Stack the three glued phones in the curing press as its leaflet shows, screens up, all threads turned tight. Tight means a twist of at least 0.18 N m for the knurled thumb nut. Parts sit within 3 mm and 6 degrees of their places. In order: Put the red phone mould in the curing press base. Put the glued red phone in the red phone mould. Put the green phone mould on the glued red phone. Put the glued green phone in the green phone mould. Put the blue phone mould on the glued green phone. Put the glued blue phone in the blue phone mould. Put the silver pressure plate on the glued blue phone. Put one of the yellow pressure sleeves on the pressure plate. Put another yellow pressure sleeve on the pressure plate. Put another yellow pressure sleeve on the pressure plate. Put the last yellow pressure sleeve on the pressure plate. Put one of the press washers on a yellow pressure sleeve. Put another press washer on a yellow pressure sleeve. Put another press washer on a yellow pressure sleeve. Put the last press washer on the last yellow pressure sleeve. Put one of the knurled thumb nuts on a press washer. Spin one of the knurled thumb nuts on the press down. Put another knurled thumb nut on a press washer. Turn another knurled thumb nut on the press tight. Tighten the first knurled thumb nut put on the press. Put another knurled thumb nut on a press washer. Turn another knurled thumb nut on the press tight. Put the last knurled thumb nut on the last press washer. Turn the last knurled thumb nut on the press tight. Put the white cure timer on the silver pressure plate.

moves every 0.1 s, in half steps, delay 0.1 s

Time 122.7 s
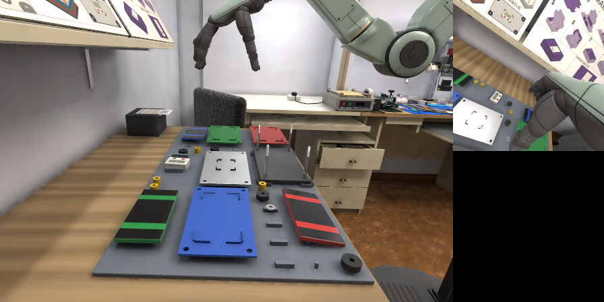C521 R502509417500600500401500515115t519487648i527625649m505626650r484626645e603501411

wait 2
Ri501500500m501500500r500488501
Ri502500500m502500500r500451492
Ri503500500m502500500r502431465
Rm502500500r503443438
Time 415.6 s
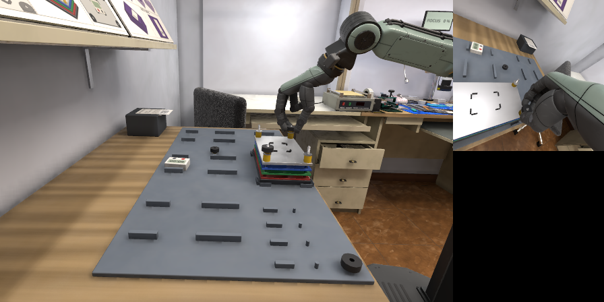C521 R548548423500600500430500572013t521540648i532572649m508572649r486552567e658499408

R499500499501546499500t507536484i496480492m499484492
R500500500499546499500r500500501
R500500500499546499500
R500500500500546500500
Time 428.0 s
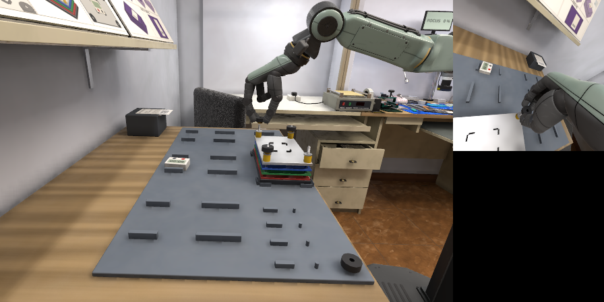C521 R525542422498600500417498556016t520537648i530571650m508573650r486551567e639498408

R499506499
R501502499
R503500500
R501500501
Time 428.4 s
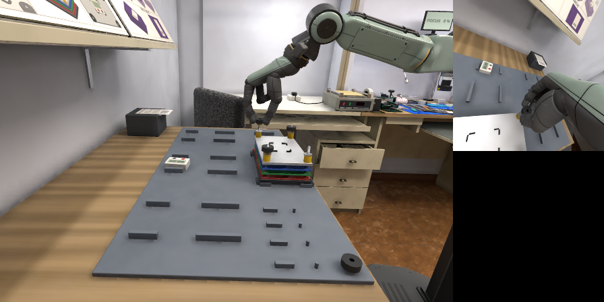C521 R525543422498600500417498556016t520537648i530571650m508573650r486551567e639498408

hold
R500502503
R499500501
R497500500
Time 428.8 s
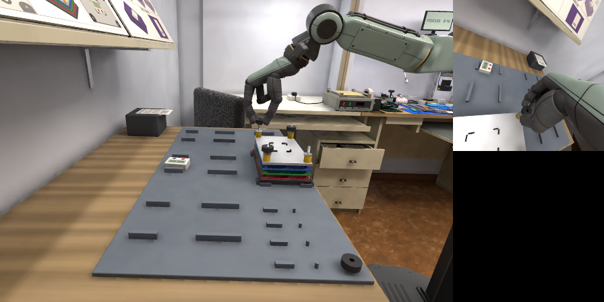C521 R525543423498600500417498556016t520537648i530571650m508573650r486551567e640498408

R499500499
R500500497
R501502499
hold
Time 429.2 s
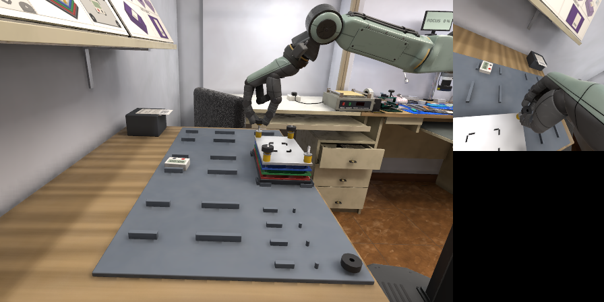C521 R525543422498600500417498556016t520537648i530571650m508573650r486551567e639498408

R501504501
R501508501
R500510500
R500508500
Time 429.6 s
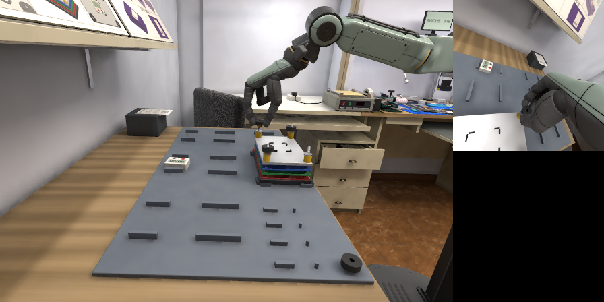C521 R525544423498600500417498556016t520537648i530571650m508573650r486551567e640498408

R500508500
R500510500
R500508500
hold
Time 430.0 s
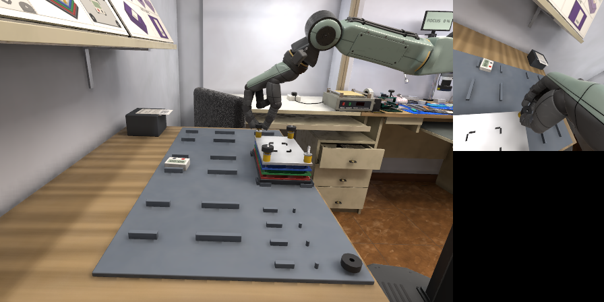C521 R525547423498600500417498556016t520537648i530571650m508574650r486551567e640498408

hold
R500500500501514499500
R500500500501532499500
R499500499500550500500
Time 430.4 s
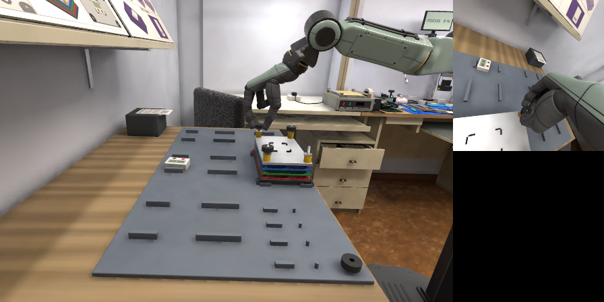C521 R525547423498600501422498562016t520537648i530571650m508574650r486551567e639498408

R499500499500562500500
R499500499500568500500
R499500499501570499500
R499500499500570497500
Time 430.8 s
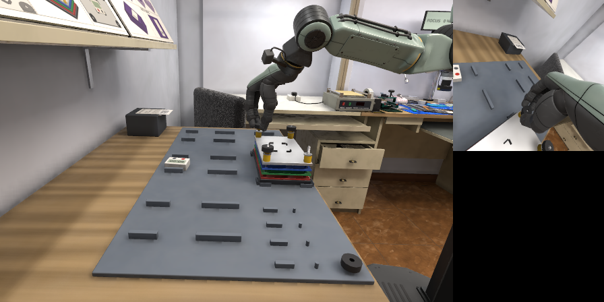C521 R525547423498600501459498591016t519537648i530571650m508574650r486551567e630497406

R499498499500566497500t502509498i499494498
R500498500501542499500t501503499i500498499m500498499
R500498500500516500500t500499500i500501500m500500499
Rm500501500
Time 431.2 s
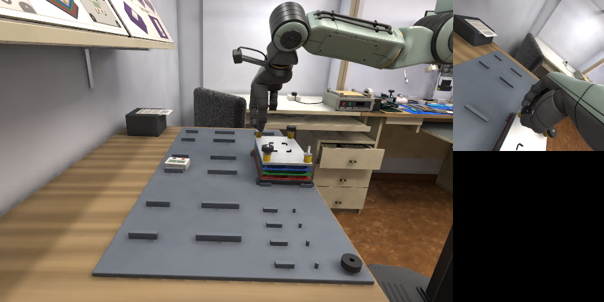C521 R525547423499600503497497600017t518536648i531571650m508574650r486551567e617493403

Rt501499500
R500500500i500501500m500501500
Rt500497500i500503500m500502500
Rt500494500i499508499m500507499r500499503
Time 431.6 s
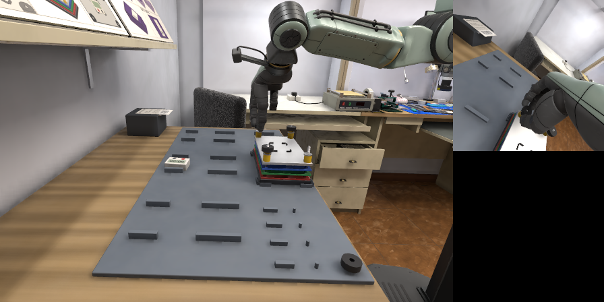C521 R525547423499600502497498600021t519535648i531573651m508576650r486551567e616493403

Rt500492500i500511499m500508499r500497507
Rt501495500i500508500m500506500r500498509
Rt500499500m500502500r500499507
Rr500500505
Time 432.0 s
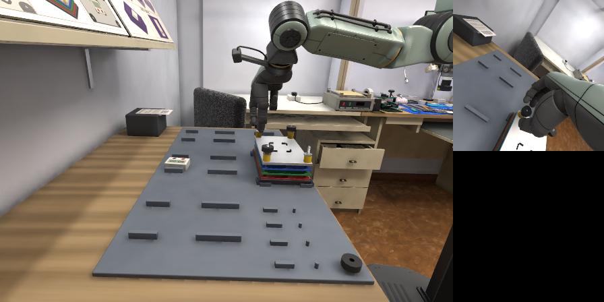C521 R525547423499600502497498600037t519528648i531584650m508584650r487549575e616493403

R500500500500498500500r500500503
R500500500500486500500r500500502
R500500500500470500500
R501500501500448500500
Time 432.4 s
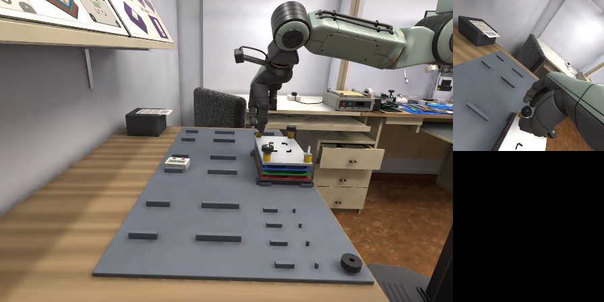C521 R525547423499600502489498599036t519529648i531584650m508584649r487549579e617493403

R503500500500430500500
R503500500500426500500
R501500499499430501500
R500500500499432501500
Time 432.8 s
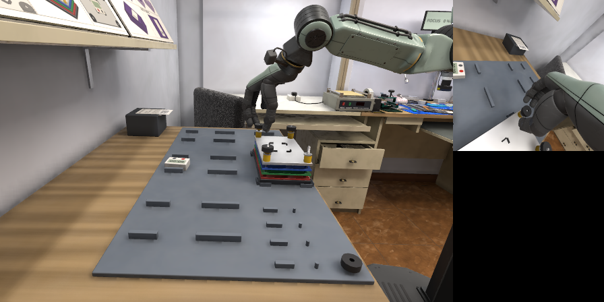C521 R525547423499600502448498585036t519529648i531584650m508584649r487549579e631497406

R500500500499436501500
R500500500499442501500
R503500500499444501500
R501498501499446501500
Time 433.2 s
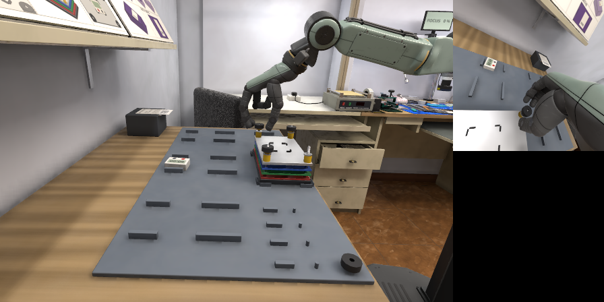C521 R525547423499600500411499546036t519529648i531584650m508584649r487549579e640498408

R501500501499446501500
R500500500499446501500
R500500500499446501500
R500500500500446500500
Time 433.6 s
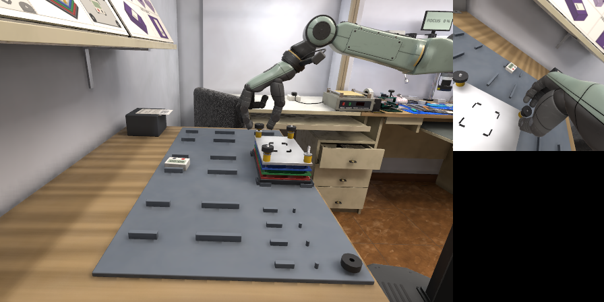C521 R525547423498600499400498506036t519529648i531584650m508584649r487549579e641498410

R501502501500444500500
R500500503500444500500
R501500501499442499500
R499500501499436499500
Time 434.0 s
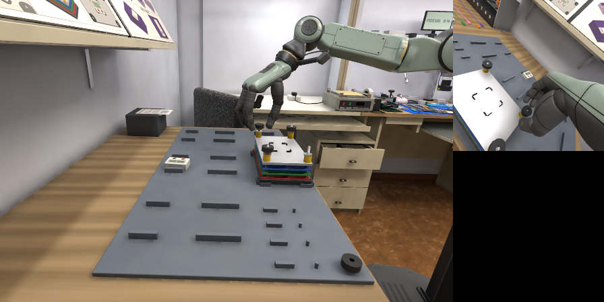C521 R526547423498600499407498464036t519529648i531584650m508584649r487549579e636498413

R499500501500430500500
R499500501500424500500
R499500501500424497500
R499502501503450497500
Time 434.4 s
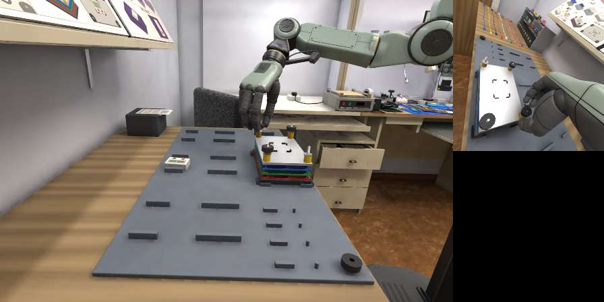C521 R525547423499600498439498421036t519529648i531584650m508584649r487549579e623494419

R497506497504482498500
hold
R501502499501500499500
hold
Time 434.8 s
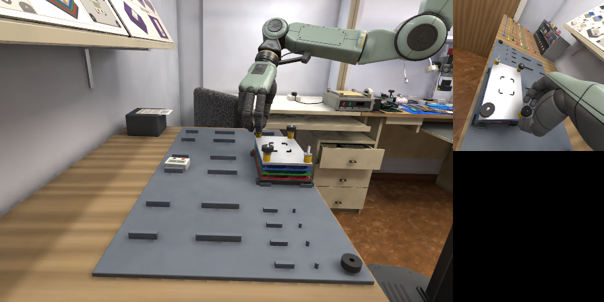C521 R525548423500600500452500412036t519529648i531584650m508584649r487549579e616492421

hold
hold
hold
R505498477
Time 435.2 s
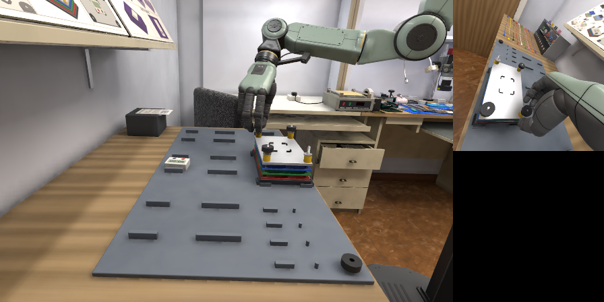C521 R525548423500600500452500412036t519529648i531584650m508584649r487549579e615492422

R508498456
R500500450
R486500457t501504500
R467502471t500507500
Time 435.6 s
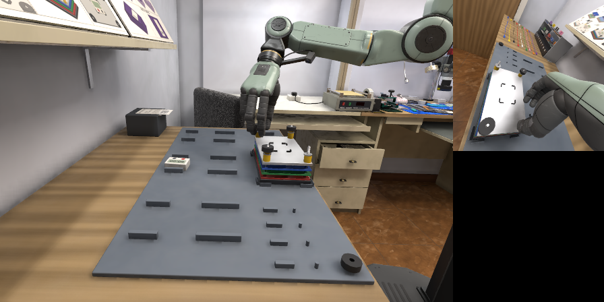C521 R526548416500600500452501412042t520523649i531584650m508584649r487549579e618493419

R452502490t498507500
R454500517t495506499
R470500541t493501499
R496500548t494497500
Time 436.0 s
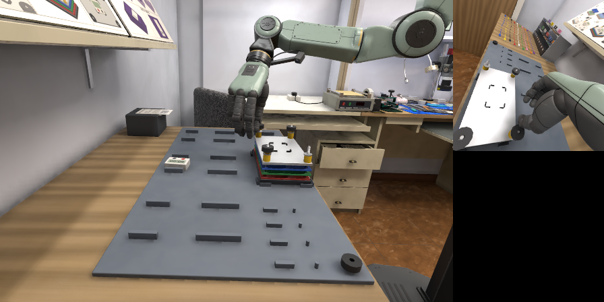C521 R518548414501600500452501412030t522535648i531584650m508584649r487549579e611490419

R518500542t496494501
R535500524t499494501
R541500503t501494501
R535500483t504496500
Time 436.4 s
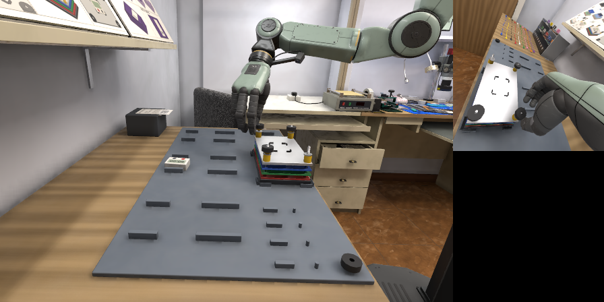C521 R522548421500600500452500412036t514529648i531584650m508584649r487549579e612490422

R524502468t506499500
R506502459t507502500
R486500459t505506500
R465500470t502508499
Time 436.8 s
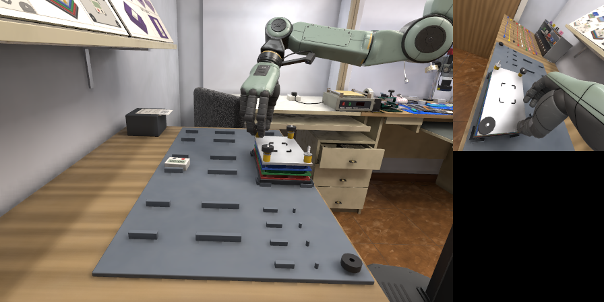C521 R526548415500600500452500412044t521521649i531584650m508584649r487549579e618493419

R453500489t499509499
R455498516t496507499
R469500539t493502500
R494500547t492497500
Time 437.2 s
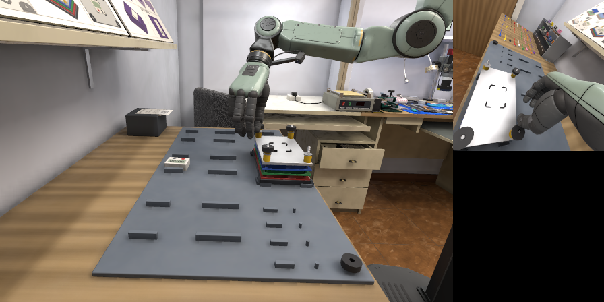C521 R518548414500600500452500412029t525536648i531584650m508584649r487549579e611490419

R518500542t494493501
R536502526t497491501
R541502506t500491502
R538500483t504493502
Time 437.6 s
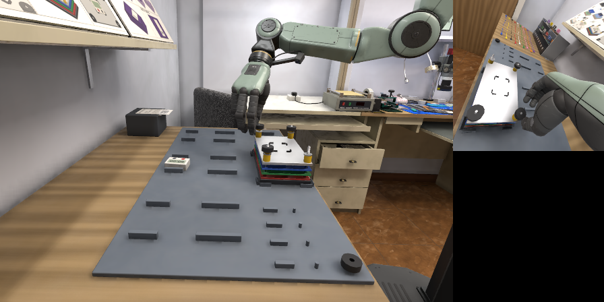C521 R522548421500600500452500412035t513531648i531584650m508584649r487549579e612490422

R526500467t506497501
R506502459t507500500
R484500458t506504500
R465500470t503507499
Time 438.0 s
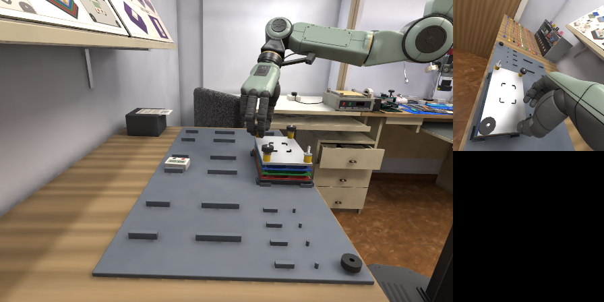C521 R526548415500600500452500412045t520521650i531584650m508584649r487549579e618493419

R451500487t500509499
R454500514t496508499
R467500541t492504499
R492500550t492498500
